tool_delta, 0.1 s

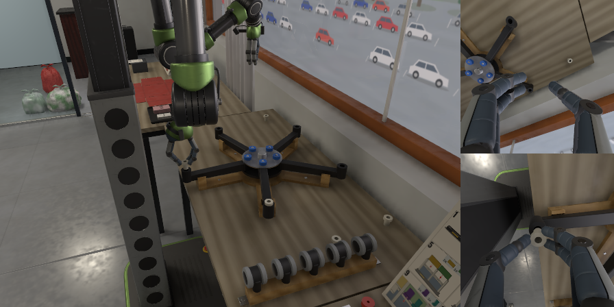R -179 617 1021, 4 100 -1, 96 -4 29, 16, tips 0 -17 145, 12 15 146, -12 17 146. L 88 379 1425, 0 100 0, 30 0 96, 36, tips 0 27 145, 12 -25 146, -12 -26 146. Base. Camera 740, -2 50 86, 100 3 0

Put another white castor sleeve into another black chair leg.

R501501510500500500485t500510496i500492497m500491496 L500500500t500500500i500500500m500500500
